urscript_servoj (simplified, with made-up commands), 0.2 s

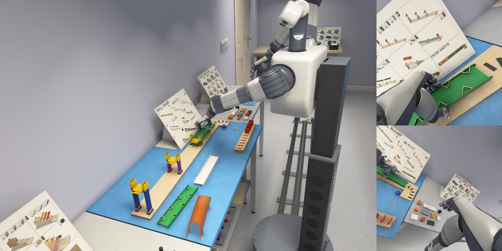R joints -7 146 -40 123 61 9 70, 409 -473 334, 0 0 -100, 100 0 0, 96, tips 15 -12 123, 21 106 124, 4 106 125, -13 107 122, -28 104 102. L joints 63 -12 -100 39 -145 55 -94, 645 -114 38, 1 -6 -100, -99 -15 0, 48, tips 15 -14 124, 21 -78 125, 4 -77 125, -12 -77 121, -27 -74 109. Torso joints 790. Base. Camera -291 1254 842, 56 -71 -42, -81 -58 -9
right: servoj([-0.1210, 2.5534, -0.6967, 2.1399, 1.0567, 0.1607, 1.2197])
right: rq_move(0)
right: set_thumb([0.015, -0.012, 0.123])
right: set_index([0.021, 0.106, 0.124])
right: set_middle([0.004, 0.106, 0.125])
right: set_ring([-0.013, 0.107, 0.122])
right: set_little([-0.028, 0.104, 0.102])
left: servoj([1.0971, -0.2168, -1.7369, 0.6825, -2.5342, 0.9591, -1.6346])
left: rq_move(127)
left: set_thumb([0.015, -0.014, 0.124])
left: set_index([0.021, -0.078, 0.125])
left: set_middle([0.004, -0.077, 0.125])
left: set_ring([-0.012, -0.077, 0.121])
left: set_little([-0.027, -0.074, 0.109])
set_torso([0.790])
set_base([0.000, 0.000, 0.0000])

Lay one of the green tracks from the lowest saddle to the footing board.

left: servoj([1.0977, -0.2150, -1.7369, 0.6859, -2.5338, 0.9597, -1.6331])
left: rq_move(163)
left: set_thumb([0.014, -0.014, 0.124])
left: set_index([0.021, -0.077, 0.125])
left: set_middle([0.004, -0.076, 0.125])
left: set_ring([-0.012, -0.076, 0.121])
left: set_little([-0.027, -0.074, 0.110])
set_base([0.000, 0.000, 0.0002])
